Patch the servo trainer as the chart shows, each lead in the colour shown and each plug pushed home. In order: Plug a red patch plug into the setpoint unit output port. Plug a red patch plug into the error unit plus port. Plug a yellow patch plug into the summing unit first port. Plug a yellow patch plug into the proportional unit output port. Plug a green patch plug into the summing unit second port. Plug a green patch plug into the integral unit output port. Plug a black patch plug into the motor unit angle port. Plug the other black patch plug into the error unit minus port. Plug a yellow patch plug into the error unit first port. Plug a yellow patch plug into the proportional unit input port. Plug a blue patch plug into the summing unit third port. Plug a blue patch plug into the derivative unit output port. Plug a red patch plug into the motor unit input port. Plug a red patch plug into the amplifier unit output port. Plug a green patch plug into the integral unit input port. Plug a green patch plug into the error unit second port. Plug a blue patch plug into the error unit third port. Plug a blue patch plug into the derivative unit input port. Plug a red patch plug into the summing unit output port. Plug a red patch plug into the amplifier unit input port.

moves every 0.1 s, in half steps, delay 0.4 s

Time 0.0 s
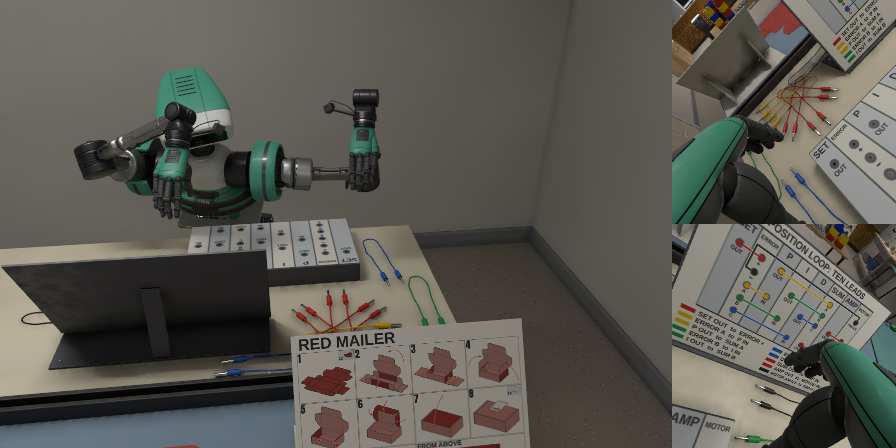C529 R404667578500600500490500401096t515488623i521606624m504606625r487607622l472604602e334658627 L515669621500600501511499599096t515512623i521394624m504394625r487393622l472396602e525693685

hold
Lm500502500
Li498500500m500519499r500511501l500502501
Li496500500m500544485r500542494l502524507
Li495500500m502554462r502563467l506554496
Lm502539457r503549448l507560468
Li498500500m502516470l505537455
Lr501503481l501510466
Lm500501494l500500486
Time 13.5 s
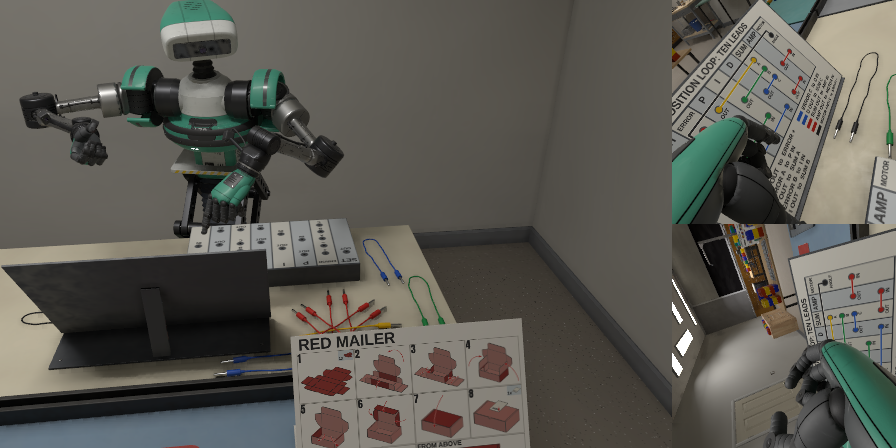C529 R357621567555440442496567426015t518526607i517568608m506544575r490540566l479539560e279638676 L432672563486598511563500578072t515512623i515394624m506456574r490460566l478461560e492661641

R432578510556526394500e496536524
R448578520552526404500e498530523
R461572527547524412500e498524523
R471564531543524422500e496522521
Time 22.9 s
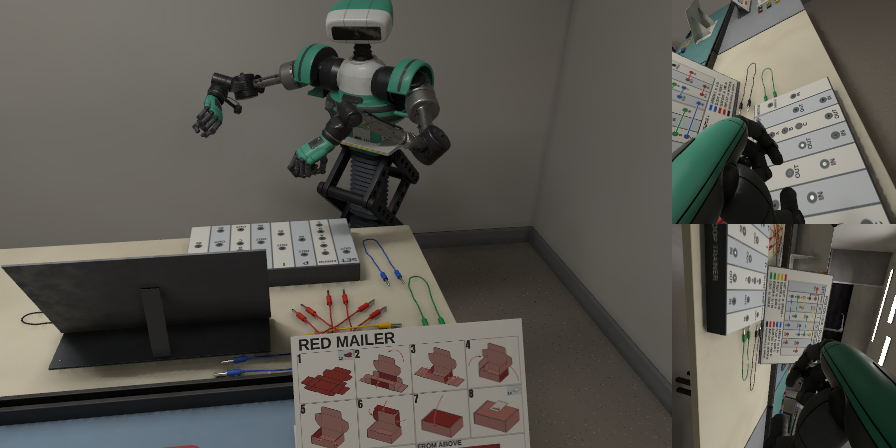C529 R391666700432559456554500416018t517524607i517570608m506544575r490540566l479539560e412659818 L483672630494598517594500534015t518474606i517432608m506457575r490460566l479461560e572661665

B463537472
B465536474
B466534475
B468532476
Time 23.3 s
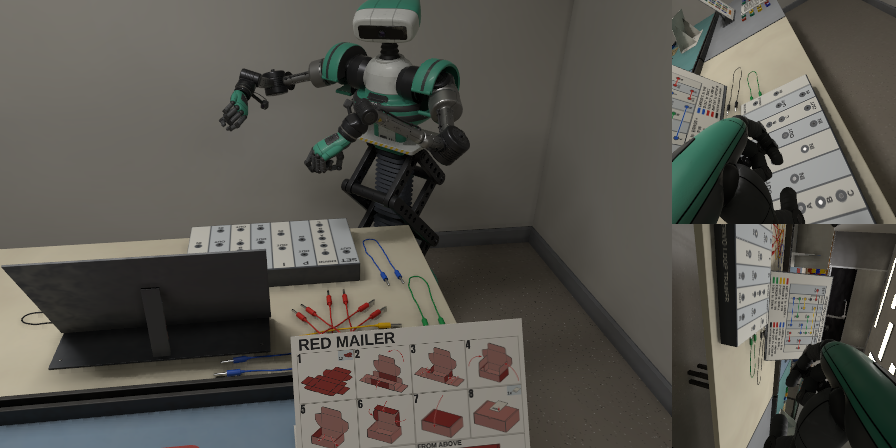C529 R409666715429559462547500412018t517524607i517570608m506544575r490540566l479539560e440659831 L494672638496598517597500525015t518474606i517432608m506457575r490460566l479461560e587661665

B470530478
B472528479
B474526480
B476524482
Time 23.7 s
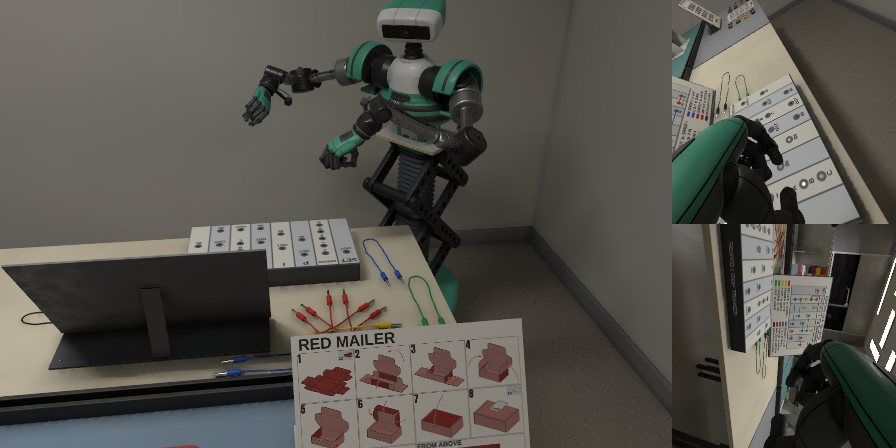C529 R428665729425559468539500408018t517524607i517570608m506544575r490540566l479539560e472659843 L506672644497598517599500517015t518474606i517432608m506457575r490460566l479461560e602661663

B478522484
B480519486
B483517487
B485514489
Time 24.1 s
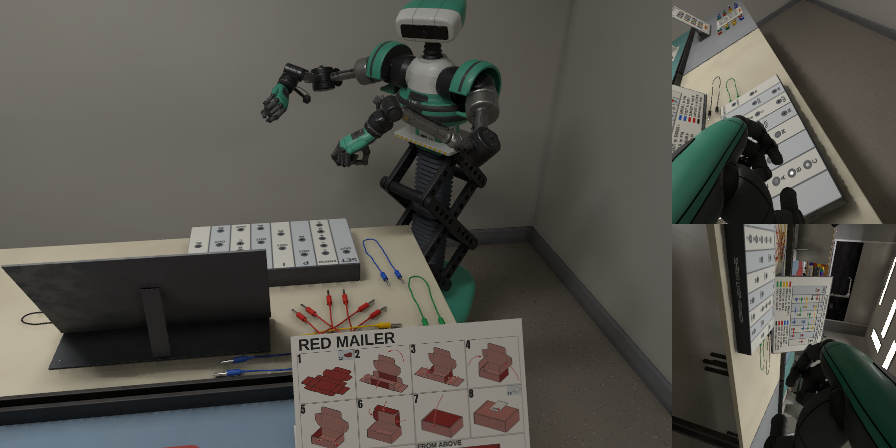C529 R439665737424559472534500406018t517524607i517570608m506544575r490540566l479539560e488659847 L513672648498598517599500512015t518474606i517432608m506457575r490460566l479461560e609661662

B487512491
B490510493
B493507495
B496504497
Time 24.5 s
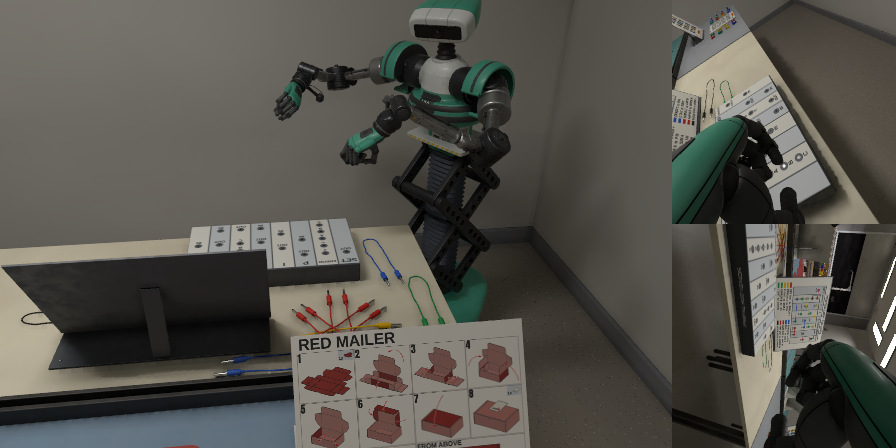C529 R449665742423559476530500405018t517524607i517570608m506544575r490540566l479539560e503659851 L519672650499598517600500508015t518474606i517432608m506457575r490460566l479461560e616661660

B498502498
B499503498
B500506497
B500510495
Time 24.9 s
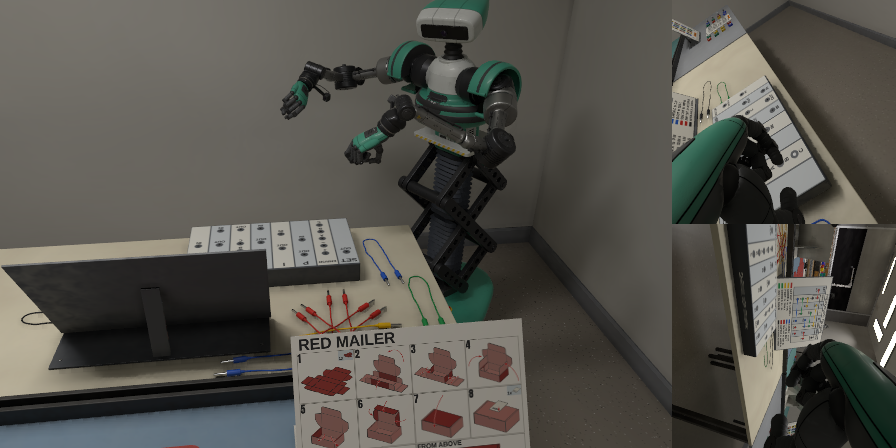C529 R454665744422559477528500404018t517524607i517570608m506544575r490540566l479539560e511659852 L522672651499598518600500506015t518474606i517432608m506457575r490460566l479461560e619661659

B500515493
B500520490
B500524487
B499528485
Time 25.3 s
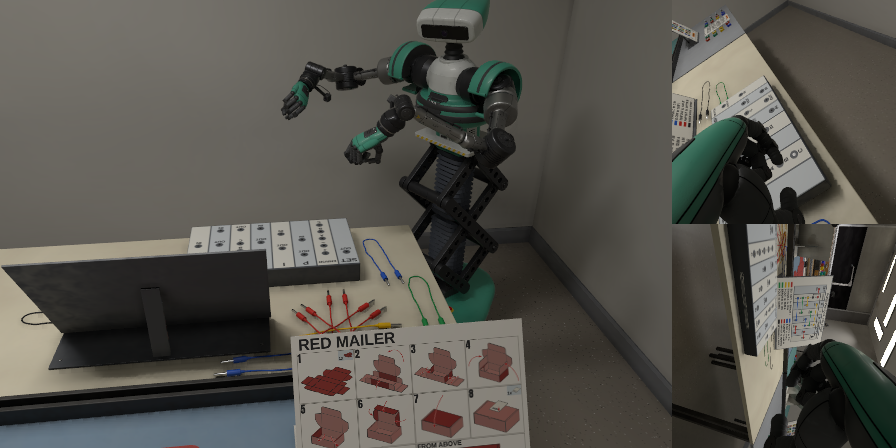C529 R454666745422559478528500404018t517524607i517570608m506544575r490540566l479539560e513659852 L522672651499598517600500505015t518474606i517432608m506457575r490460566l479461560e620661658

B499532483
B500537481
B500541479
B500544476
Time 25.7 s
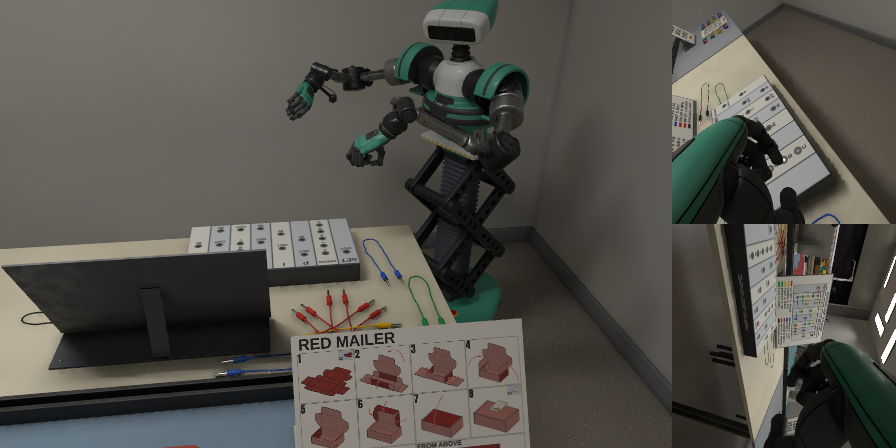C529 R459666742422559480524500403018t517524607i517570608m506544575r490540566l479539560e519659848 L523672647500598517600500502015t518474606i517432608m506457575r490460566l479461560e621661652

B500547474
B500551473
B500554472
B500557470
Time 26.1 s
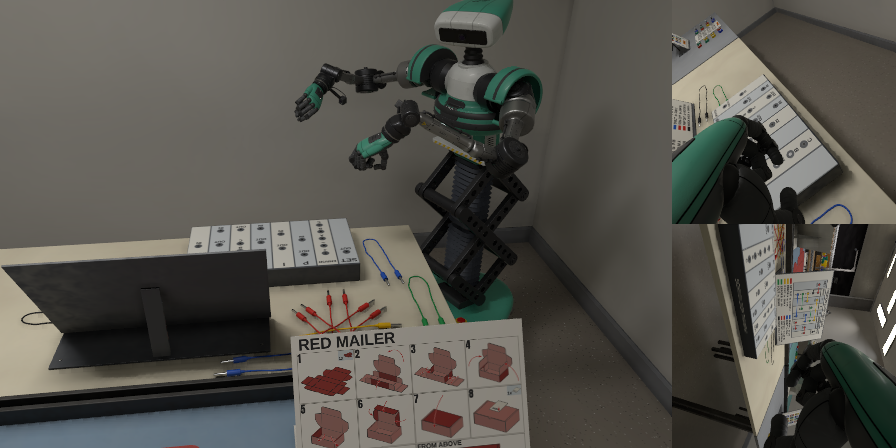C529 R467666738421559485519500402018t517524607i517570608m506544575r490540566l479539560e533659841 L525672639501598517600500496015t518474606i517432608m506457575r490460566l479461560e623661639

B500559469
B500561468
B500563467
B500565466
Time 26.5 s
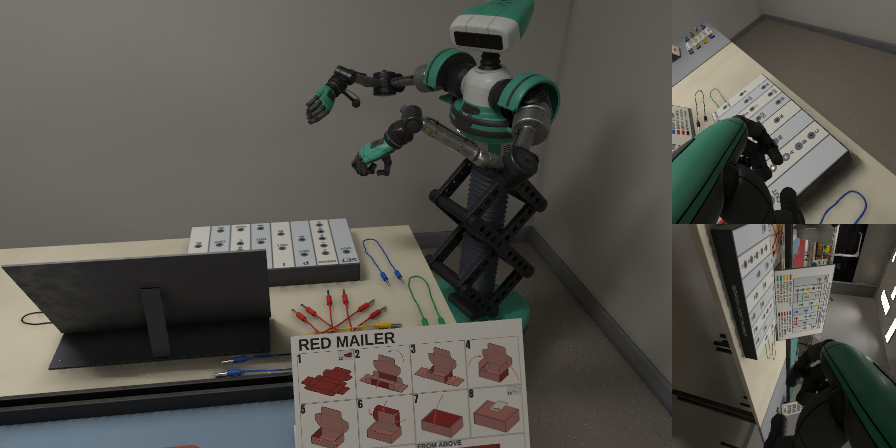C529 R477665733420559491511500401018t517524607i517570608m506544575r490540566l479539560e550659830 L527672629502598517599500488015t518474606i517432608m506457575r490460566l479461560e624661621

B501566465
B501567464
B500568464
B500568464
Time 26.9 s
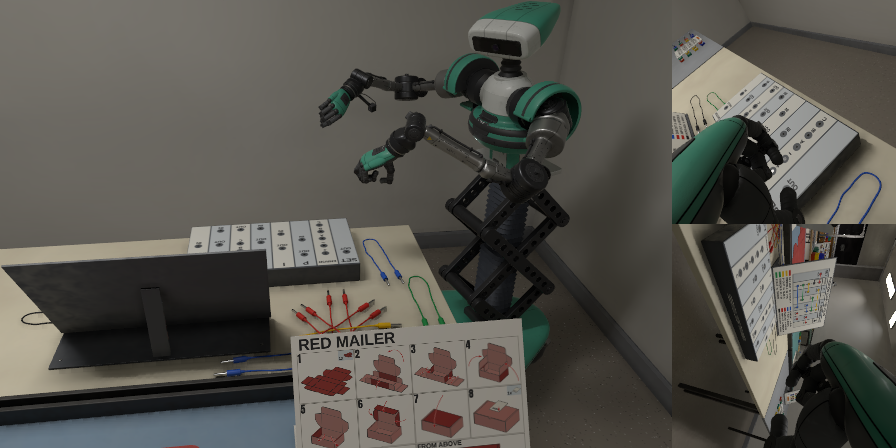C529 R488666724419559499501500400018t517524607i517570608m506544575r490540566l479539560e570659814 L528672616504598517598500478015t518474606i517432608m506457575r490460566l479461560e624661600

B501568464
B501568465
B500567465
B500566465
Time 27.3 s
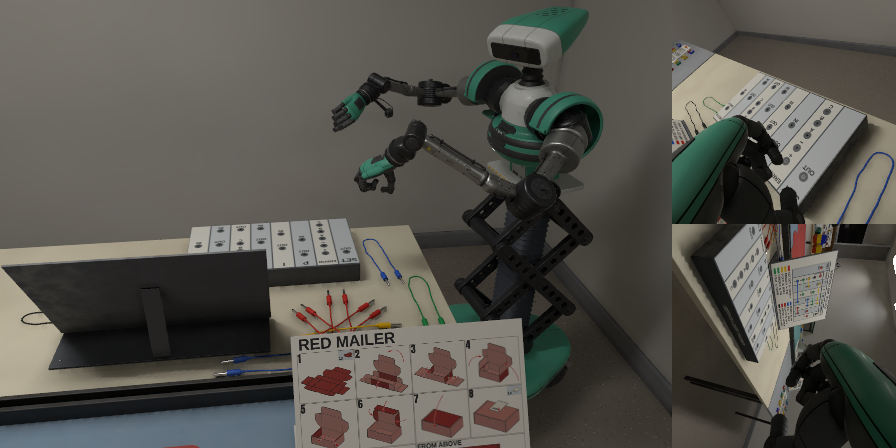C529 R499666714419559508490500400018t517524607i517570608m506544575r490540566l479539560e591659795 L528672602506598516595500468015t518474606i517432608m506457575r490460566l479461560e622661576

B500565466
B500563467
B500561468
B501559469
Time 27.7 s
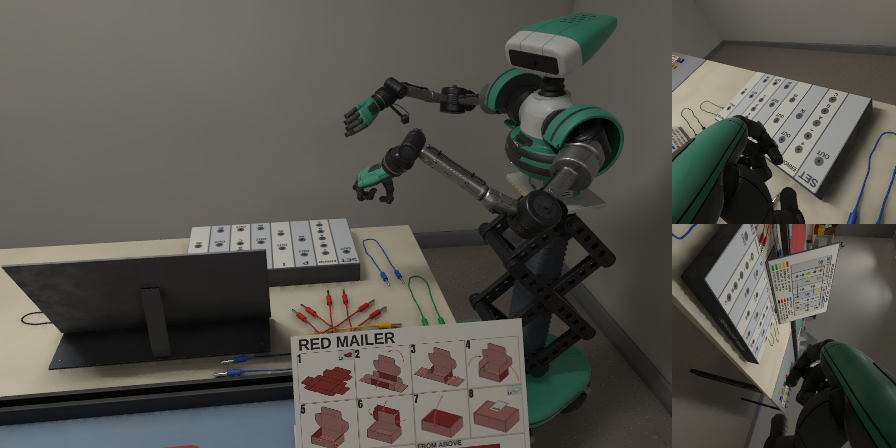C529 R509665702421559516480500402018t517524607i517570608m506544575r490540566l479539560e609659774 L526672588508598516591500458015t518474606i517432608m506457575r490460566l479461560e617661552

B500557470
B500554471
B500551473
B500547475
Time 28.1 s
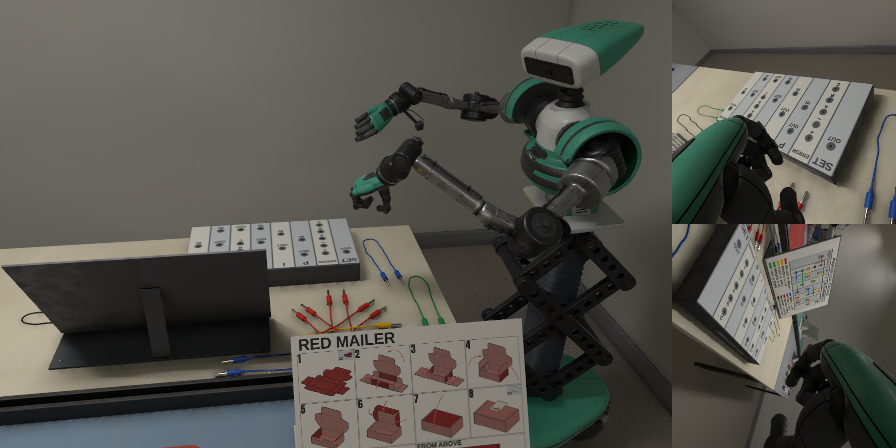C529 R518665691423559524471500404018t517524607i517570608m506544575r490540566l479539560e624659752 L523672576509598515586500450015t518474606i517432608m506457575r490460566l479461560e610661531

B500544477
B500541479
B500537480
B499532482
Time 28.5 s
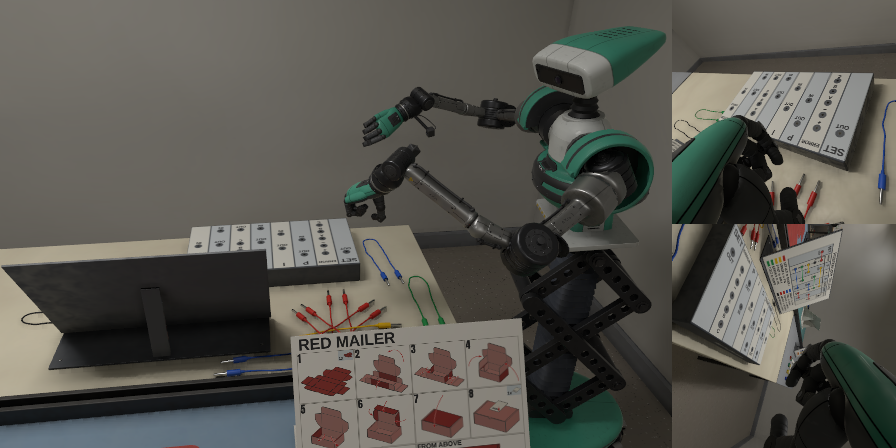C529 R524665680425559530463500407018t517524607i517570608m506544575r490540566l479539560e635659732 L520672565510598514582500443015t518474606i517432608m506457575r490460566l479461560e602661513

B499528485
B500524488
B500520490
B500515492
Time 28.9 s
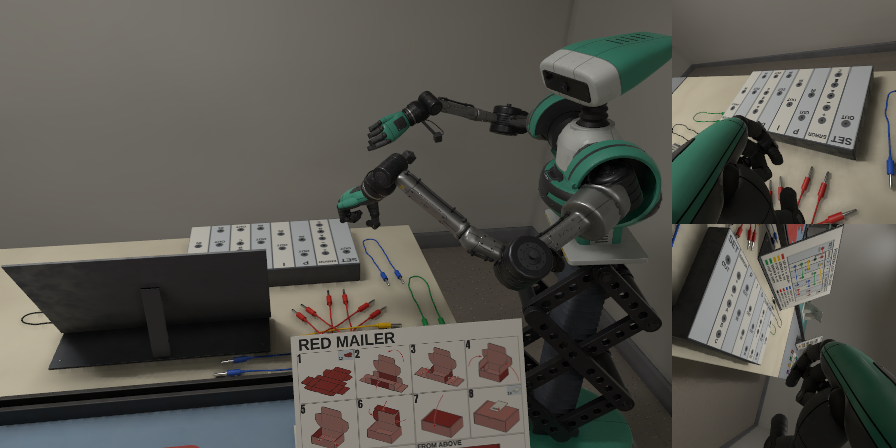C529 R528665672427559535456500410018t517524607i517570608m506544575r490540566l479539560e644659713 L516673557511598514578500437015t518474606i517432608m506457575r490460566l479461560e594661498

B500511494
B500506497
hold
hold
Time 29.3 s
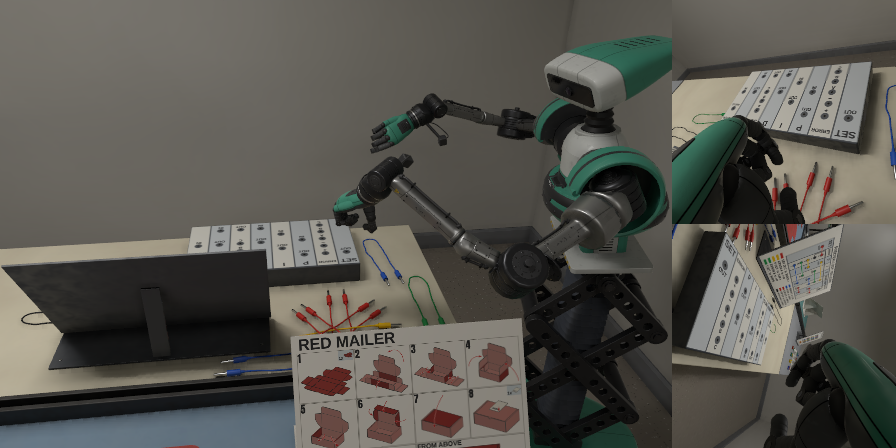C529 R530665668428559537454500411018t517524607i517570608m506544575r490540566l479539560e646659707 L515672554512598513576500435015t518474606i517432608m506457575r490460566l479461560e591661492

hold
hold
hold
hold
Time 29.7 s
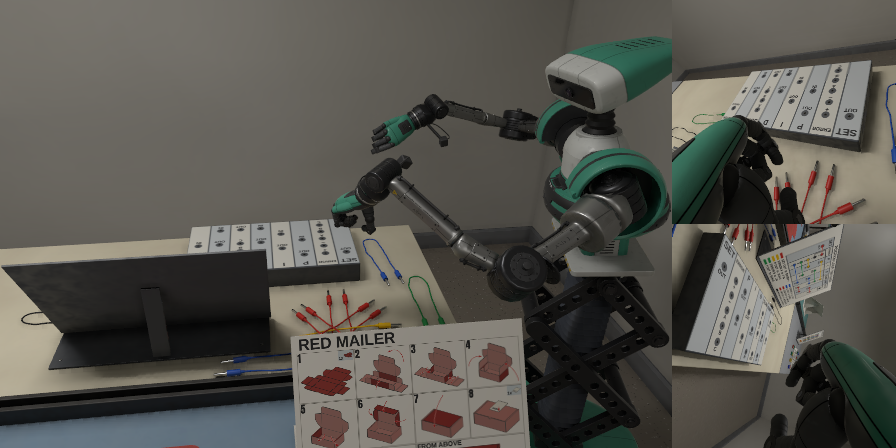C529 R531665667428559538453500412018t517524607i517570608m506544575r490540566l479539560e647659704 L514672553512598513575500434015t518474606i517432608m506457575r490460566l479461560e590661490

Le497512511
Le496526524
Le497534533
Le497532535
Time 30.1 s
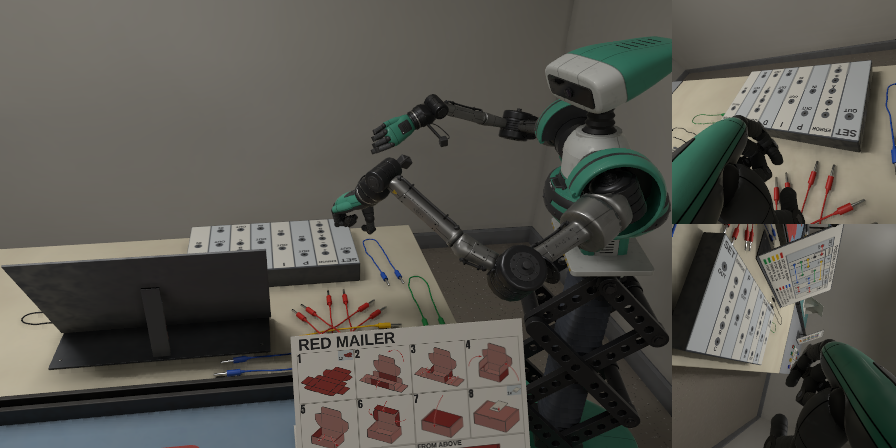C529 R530665667428559538453500412018t517524607i517570608m506544575r490540566l479539560e647659704 L514672553512598513575500434015t518474606i517432608m506457575r490460566l479461560e590661490

hold
Le499510513
L501500499
hold
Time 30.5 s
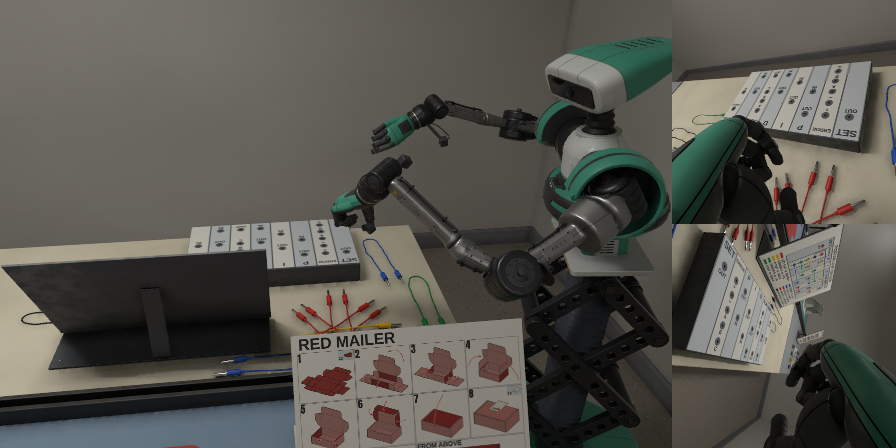C529 R530666667429559538453500412018t517524607i517570608m506544575r490540566l479539560e647659704 L514672553512598513575500434015t518474606i517432608m506457575r490460566l479461560e589666494

hold
L503510500501500499500t499503500i499496500
L504524498504500496500t499509501i499491500
L507538498505500494500t498511506i498486506
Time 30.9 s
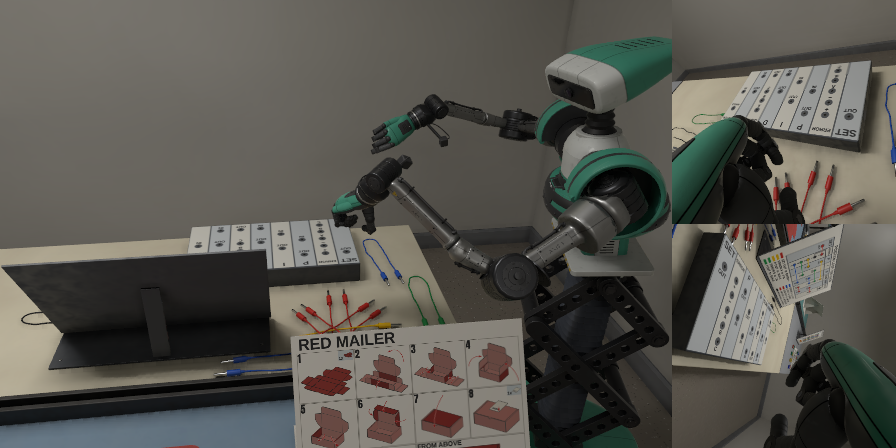C529 R530666667428559538453500412018t517524607i517570608m506544575r490540566l479539560e647659704 L514672553512598513575500434015t518474606i517432608m506457575r490460566l479461560e589669498

L507548498508502494500t497515512i498484514
L510552498510502493500t499514515i499489514
L508554497510500493500i500495508
L507554498508500491500i500499502
L507554498508500491500
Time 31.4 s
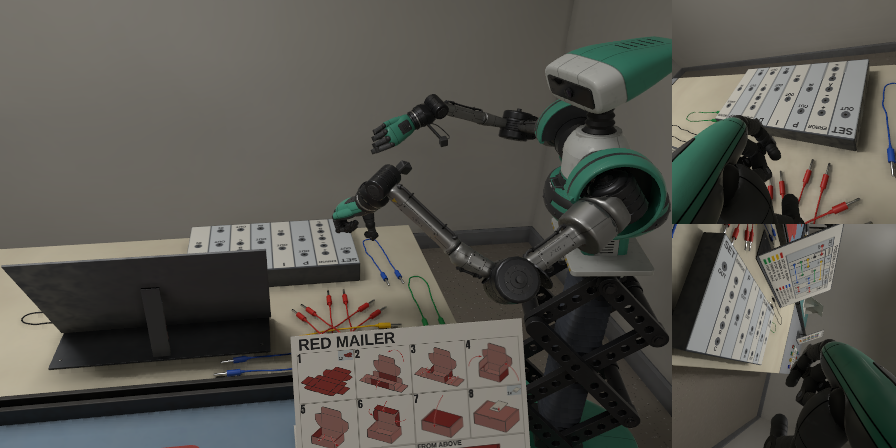C529 R531665667428559538453500412018t517524607i517570608m506544575r490540566l479539560e647659704 L515677553514598515575500434027t516482608i516423610m506457575r490460566l479461560e591671497

L507556498508502491500
L506556500510502493500
L506554500510500493500
L504554498507500493500
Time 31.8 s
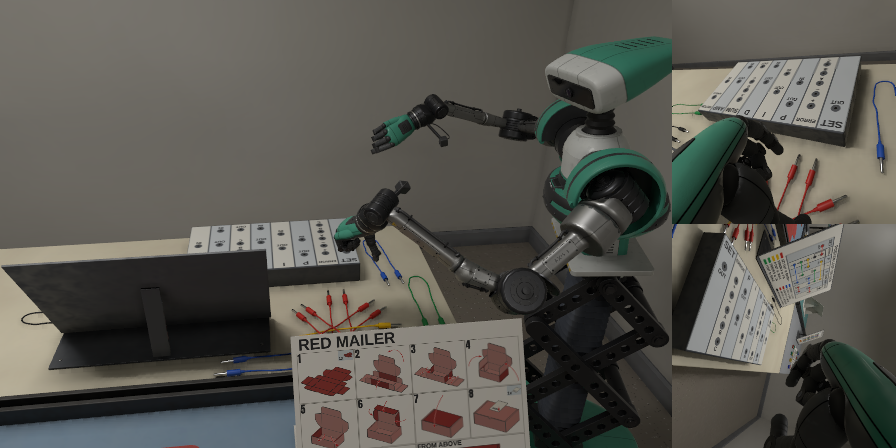C529 R531665667428559538453500412018t517524607i517570608m506544575r490540566l479539560e647659704 L517688553519596522575500434047t515496623i515411624m506457575r490460566l479461560e595677496

L504554498507502493500
L503556500510502493500
L503556500510500493500
L503554500508500491500
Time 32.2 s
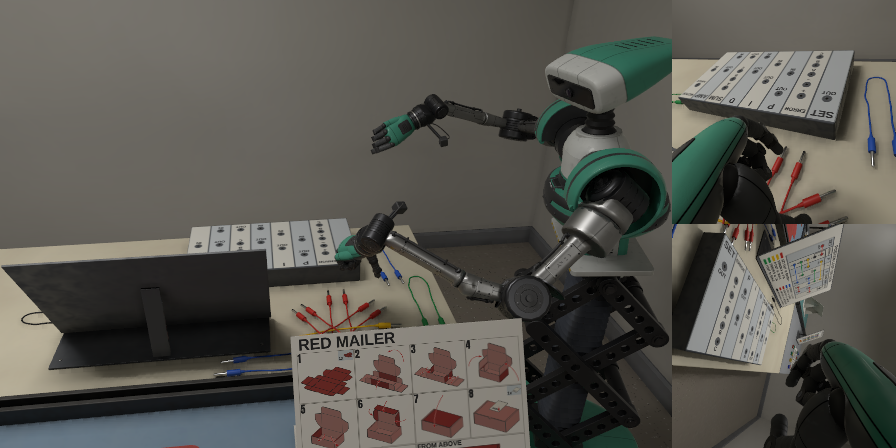C529 R530666667428559538453500412018t517524607i517570608m506544575r490540566l479539560e647659704 L518700553525593528574500433047t515496623i515411623m506457575r490460566l479461560e598682497

L501544499507500493500
L500530500
L500514500501500499500
hold
